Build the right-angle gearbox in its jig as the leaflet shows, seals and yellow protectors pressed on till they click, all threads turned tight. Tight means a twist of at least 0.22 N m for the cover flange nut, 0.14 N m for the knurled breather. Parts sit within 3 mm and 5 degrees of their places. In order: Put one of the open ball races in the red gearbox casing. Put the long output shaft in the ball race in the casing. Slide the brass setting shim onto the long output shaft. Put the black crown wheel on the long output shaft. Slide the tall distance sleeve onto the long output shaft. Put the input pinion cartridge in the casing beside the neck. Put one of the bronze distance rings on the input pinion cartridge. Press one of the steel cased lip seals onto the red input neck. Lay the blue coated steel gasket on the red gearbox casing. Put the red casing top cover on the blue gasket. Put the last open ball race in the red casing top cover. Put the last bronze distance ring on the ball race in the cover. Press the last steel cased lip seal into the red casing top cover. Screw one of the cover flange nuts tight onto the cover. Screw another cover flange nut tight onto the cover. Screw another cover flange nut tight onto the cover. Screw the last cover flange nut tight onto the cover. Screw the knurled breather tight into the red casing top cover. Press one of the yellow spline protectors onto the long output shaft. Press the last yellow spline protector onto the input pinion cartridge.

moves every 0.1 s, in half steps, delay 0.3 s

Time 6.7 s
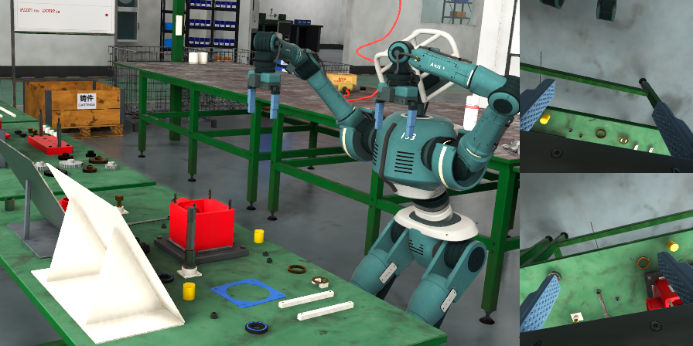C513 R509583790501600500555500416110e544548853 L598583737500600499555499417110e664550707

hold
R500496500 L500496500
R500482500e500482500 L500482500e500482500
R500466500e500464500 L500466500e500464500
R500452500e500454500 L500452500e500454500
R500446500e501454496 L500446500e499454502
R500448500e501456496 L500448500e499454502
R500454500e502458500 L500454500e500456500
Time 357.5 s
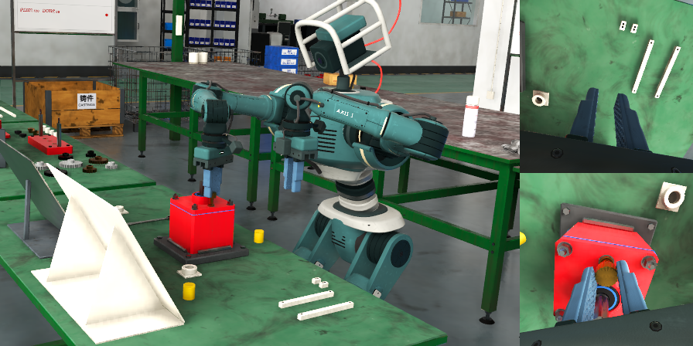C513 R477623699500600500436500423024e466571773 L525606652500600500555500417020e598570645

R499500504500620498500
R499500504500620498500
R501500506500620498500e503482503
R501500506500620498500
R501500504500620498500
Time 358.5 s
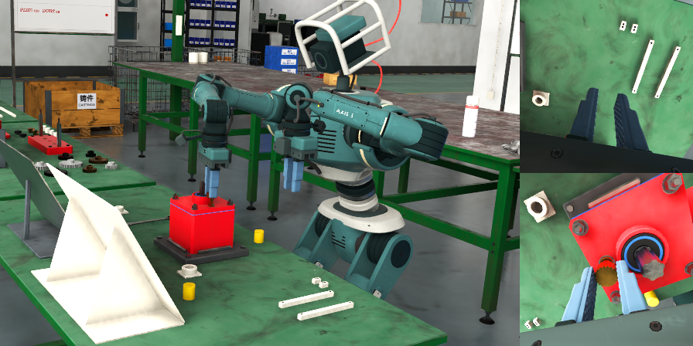C513 R477623699498600500484500599024e468564773 L525606652500600500555500417020e598570645

R502500501498622499500
R502500501498594499500
R502500501498546499500
R500500500498514500500
hold
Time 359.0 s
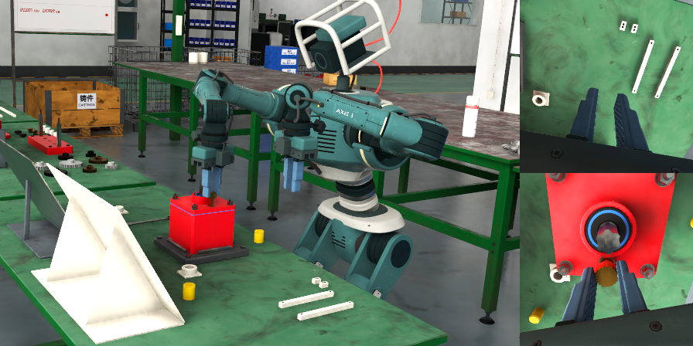C513 R477623699499600500576501565024e469561773 L525606652500600500555500417020e598570645

hold
R500500500500498500510
R500500500500498500506
hold
hold
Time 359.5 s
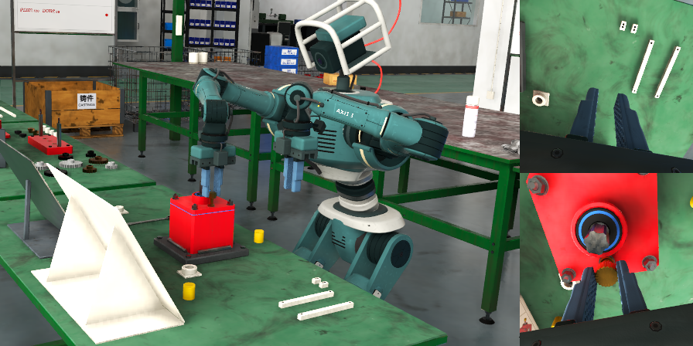C513 R477624699499600500580501560030e469561773 L525606652500600500555500417020e598570645

R500500500500476500500
R500500500500434500500
R500500500500402502500
R500500500500390502500
R502500500500388502500
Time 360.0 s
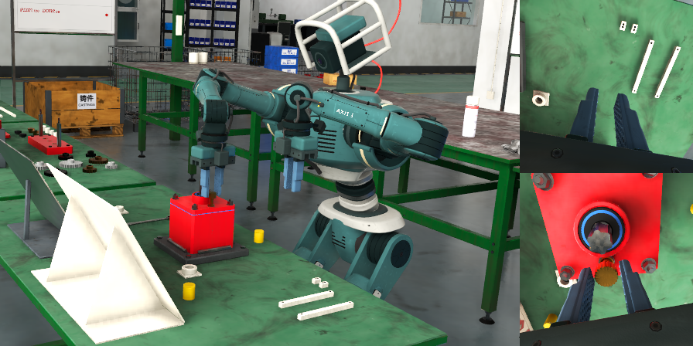C513 R477623699499600500572501570030e469561774 L525606652500600500555500417020e598570645

R500500500500388502500
R500500500502390501500
R500500500502390501500
R502500500502388500500
R500500500500388500500
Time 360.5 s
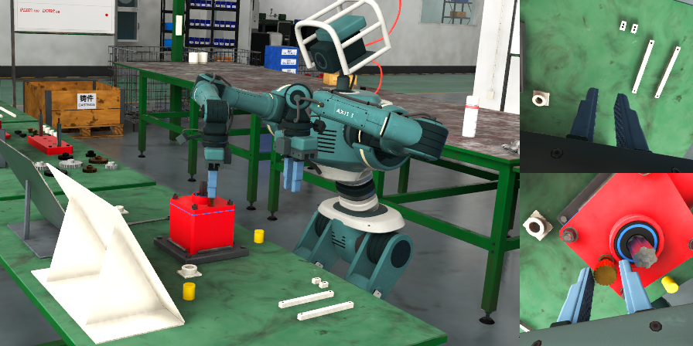C513 R477623699499600499471500596030e467565774 L525606652500600500555500417020e598570645

R500500500500390500500
R500502502500390502500
R500500500500390502500
R500500500502388501500e501500498
R500500500502412501500
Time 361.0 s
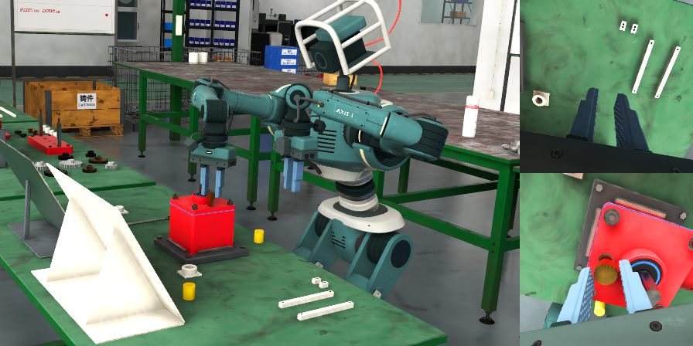C513 R477623699499600499404500526030e466569774 L525606652500600500555500417020e598570645

R500500500500456500500
hold
hold
hold
hold
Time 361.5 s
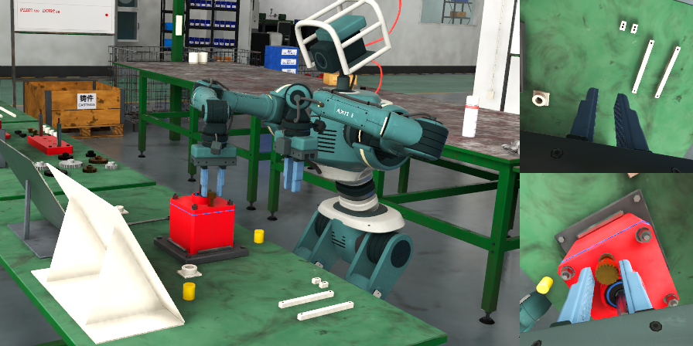C513 R477623699499600500406499467030e466569774 L525606652500600500555500417020e598570645

hold
R500502500
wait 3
R500500500500500500493
hold
R502500500500500500493
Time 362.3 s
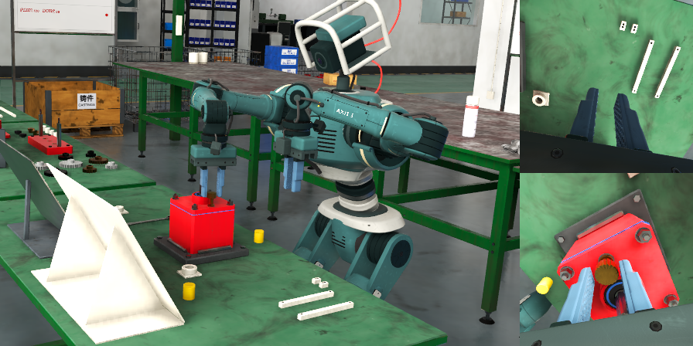C513 R477624699499600500405499468030e466569774 L525606652500600500555500417020e598570645

hold
R502500500500500500493
R502500500500500500504
R502500500500526500500
R502500500500572498500
R502500500500606498500
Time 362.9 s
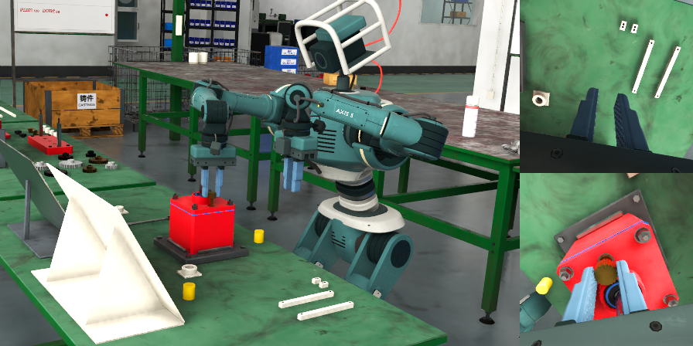C513 R477624699499600500405499468024e466569774 L525606652500600500555500417020e598570645

R502500500498618499500
R500500500498620499500
R500500500498620499500
R500500500498620499500
R498500500498620499500
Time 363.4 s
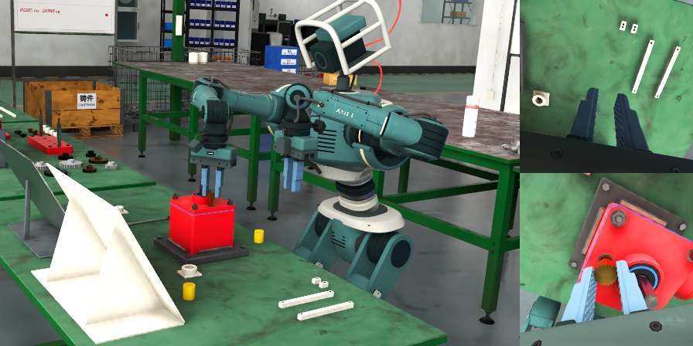C513 R477624699499600500415499552024e467567774 L525606652500600500555500417020e598570645

R498500500498620499500
R498500500498622499500
R498500500498620499500
R497500503498620499500
R497500503498620499500e505478503
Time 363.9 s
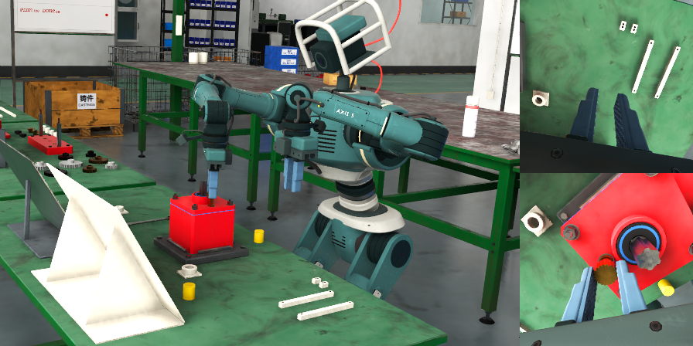C513 R477624699499600500507500600024e468564773 L525606652500600500555500417020e598570645

R497500503498620500500
R497500505500594500500
R497500505500550500500
hold
hold
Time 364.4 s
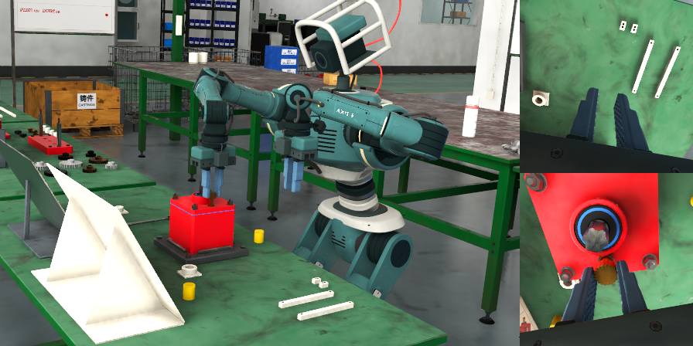C513 R477624699499600499588501547024e469560773 L525606652500600500555500417020e598570645

R499500502500502502500
R499500502500504502500
hold
hold
R500500502500500500510
R500500502500500500506
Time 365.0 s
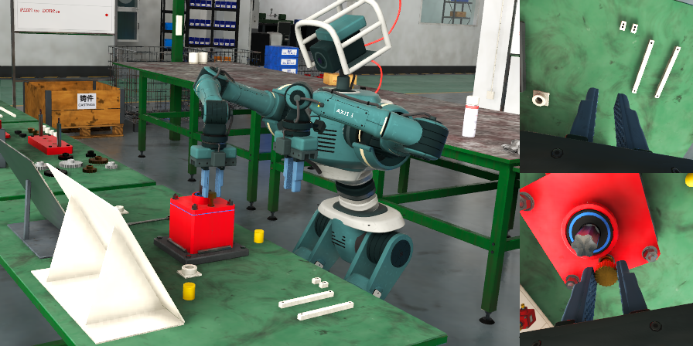C513 R477624699499600499591501540024e470560773 L525606652500600500555500417020e598570645

hold
hold
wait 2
R498500500500494500500
R500500500500466500500
R500500500500434502500
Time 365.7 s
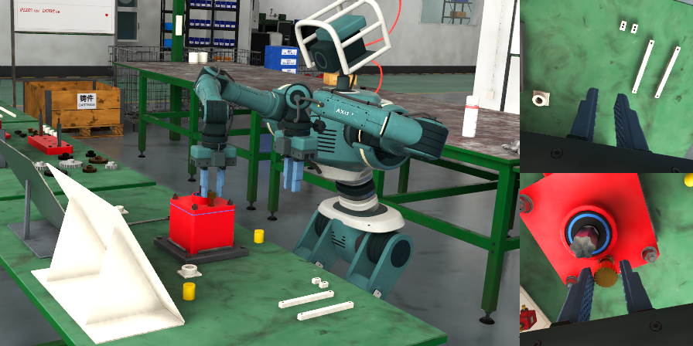C513 R477624699499600499592501540030e469560773 L525606652500600500555500417020e598570645

R500500500500416502500
R500500500502420501500
R500500500500450500500
R500500500500480500500
hold
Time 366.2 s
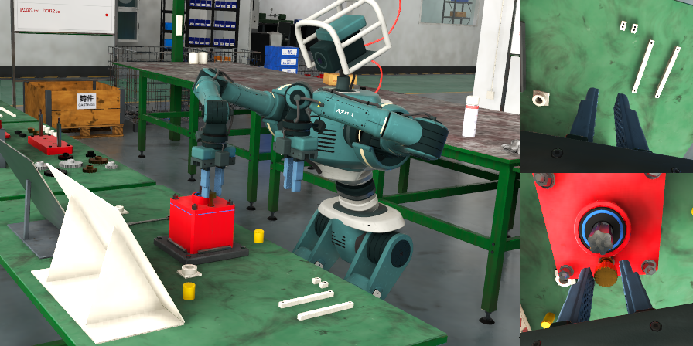C513 R477624699499600499563501578030e469562774 L525606652500600500555500417020e598570645

hold
R500500500500502500493
hold
R500500500500500500493
hold
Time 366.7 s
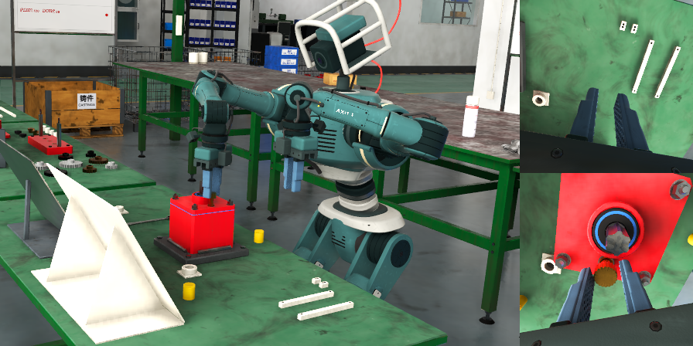C513 R477624699499600499550501586030e468562774 L525606652500600500555500417020e598570645

R500500502500504500500
R500500502500526500493
R500500502500550500504
R500500502500566498500
R500500502500564498500
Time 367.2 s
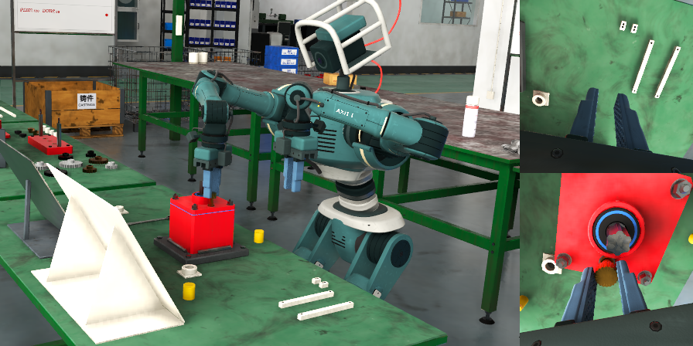C513 R477624699499600499552501585024e468562774 L525606652500600500555500417020e598570645

R500500502500542500500
hold
hold
hold
hold
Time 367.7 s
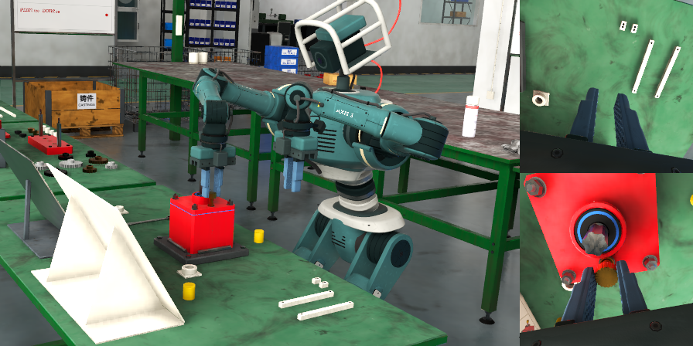C513 R477624699499600500583501555024e469560773 L525606652500600500555500417020e598570645

hold
R502500500500502500510
R502500500500502500506
hold
hold
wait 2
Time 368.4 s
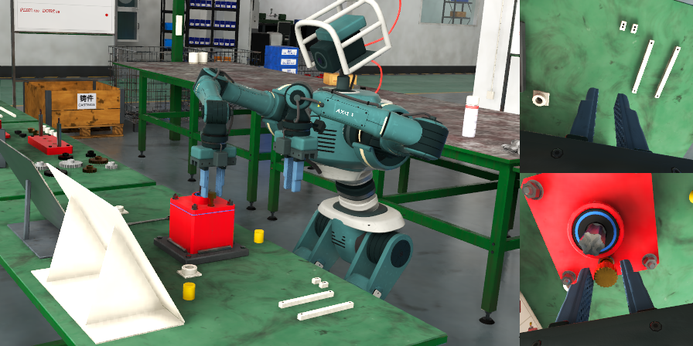C513 R477624699499600500584501555030e469560773 L525606652500600500555500417020e598570645

R500500500500466500500
R500500500500432500500
R500500500500416500500
R498500500500420500500
R500500500500448500500
hold
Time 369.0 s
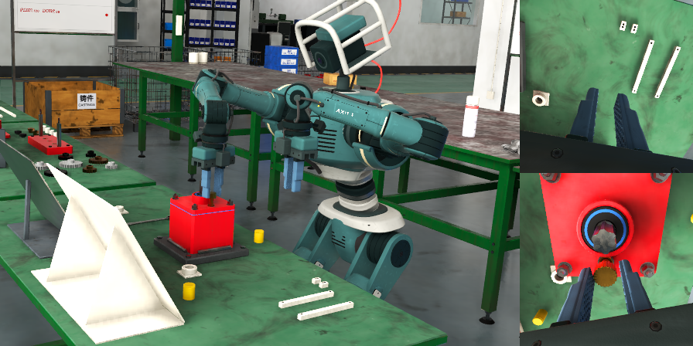C513 R477624699499600499557501582030e468562774 L525606652500600500555500417020e598570645

R500500500
hold
R500500500500500500493
hold
hold
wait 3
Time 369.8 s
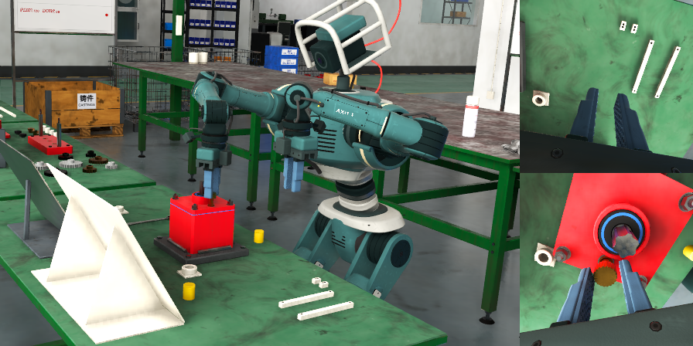C513 R477624699500600499536501593030e468563774 L525606652500600500555500417020e598570645

R500500500500500500493
R500500502
R500500502500504500500
R500500502500526500493
R500500502500550500504
R499500502500566500500
